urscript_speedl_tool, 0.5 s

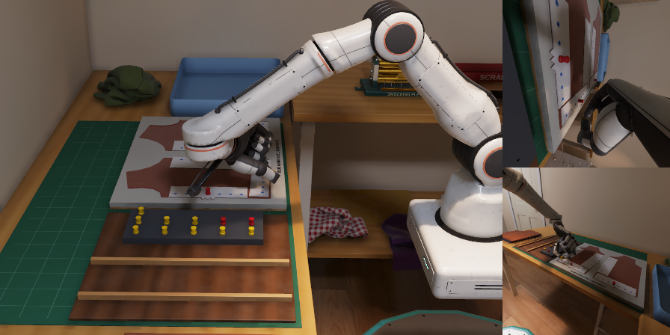R 61 726 1393, 77 60 23, -29 0 96, 0, tips 25 53 155, 27 79 157, 9 64 89, -14 61 80, -32 60 73. Base. Camera 785, 0 46 89, 100 -1 0

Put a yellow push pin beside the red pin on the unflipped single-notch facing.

speedl(in_tool([0.027, 0.019, -0.020, -0.15, -0.03, -0.13]), a=5)
rq_move(255)
set_thumb([0.000, 0.000, 0.000])
set_index([0.000, 0.000, 0.000])
set_middle([0.000, 0.000, 0.000])
set_ring([0.000, 0.000, 0.000])
set_little([0.000, 0.000, 0.000])
set_base([0.000, 0.000, 0.000])
